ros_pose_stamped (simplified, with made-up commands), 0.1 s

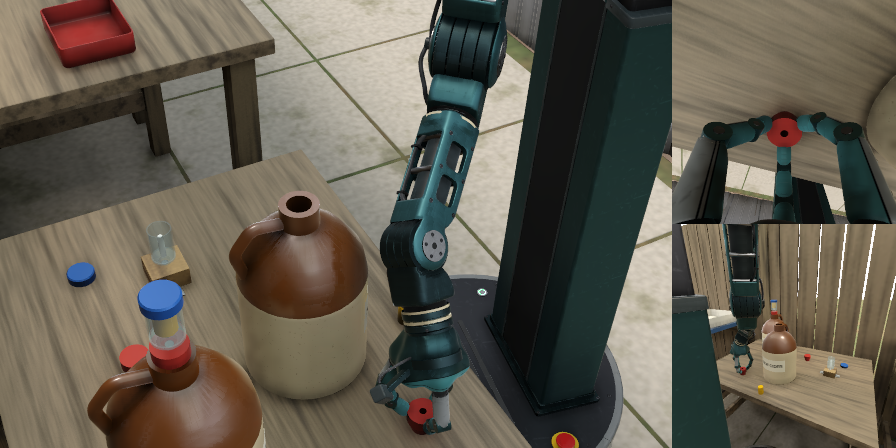R 256 322 37, 0 0 -100, 3 -100 0, 33, tips 0 -24 151, 22 13 151, -22 13 151. Base. Camera 554 992 1016, -19 -72 -67, -96 27 -1
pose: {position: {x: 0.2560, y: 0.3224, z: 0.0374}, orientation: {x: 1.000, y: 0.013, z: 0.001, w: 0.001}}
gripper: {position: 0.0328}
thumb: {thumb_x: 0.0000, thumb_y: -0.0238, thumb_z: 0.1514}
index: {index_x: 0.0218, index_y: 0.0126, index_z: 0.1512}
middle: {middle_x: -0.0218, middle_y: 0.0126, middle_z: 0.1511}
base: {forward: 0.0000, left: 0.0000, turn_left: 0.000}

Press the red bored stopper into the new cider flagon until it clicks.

pose: {position: {x: 0.2560, y: 0.3225, z: 0.0443}, orientation: {x: 1.000, y: 0.013, z: 0.002, w: -0.001}}
gripper: {position: 0.0178}
thumb: {thumb_x: 0.0000, thumb_y: 0.0112, thumb_z: 0.1295}
index: {index_x: -0.0194, index_y: -0.0110, index_z: 0.1169}
middle: {middle_x: 0.0191, middle_y: -0.0114, middle_z: 0.1182}
base: {forward: -0.0001, left: 0.0000, turn_left: 0.001}
